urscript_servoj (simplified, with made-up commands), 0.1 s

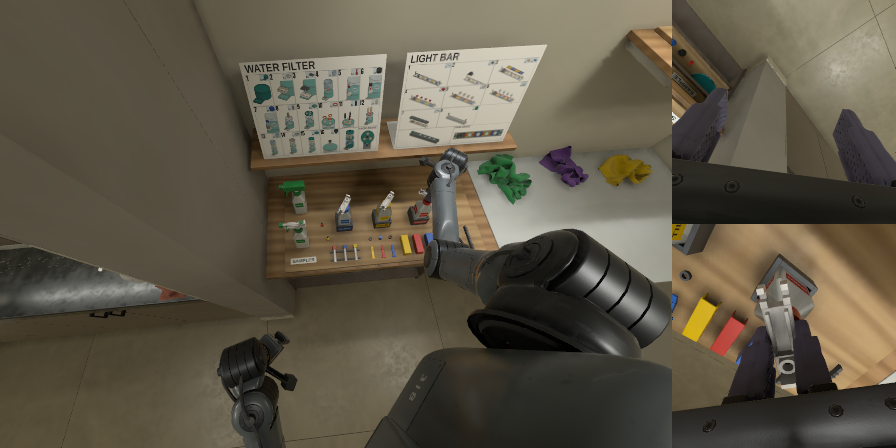R joints 9 15 60 71 25 -88 91, 247 -685 1054, 0 0 -100, 5 -100 0, 21. L joints -10 7 -30 120 2 -107 29, 310 90 1148, 0 0 -100, 0 100 0, 94. Torso joints 774. Base. Head -50 65. Camera 199 -47 1886, 28 -33 -90, -77 -64 0
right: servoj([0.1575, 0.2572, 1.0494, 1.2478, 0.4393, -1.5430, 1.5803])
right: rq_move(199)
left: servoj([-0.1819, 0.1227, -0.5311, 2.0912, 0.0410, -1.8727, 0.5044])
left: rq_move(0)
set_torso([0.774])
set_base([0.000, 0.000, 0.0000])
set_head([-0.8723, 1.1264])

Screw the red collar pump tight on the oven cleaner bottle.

right: servoj([0.1572, 0.2564, 1.0508, 1.2471, 0.4369, -1.5423, 1.5775])
right: rq_move(158)
set_base([0.000, 0.000, 0.0001])
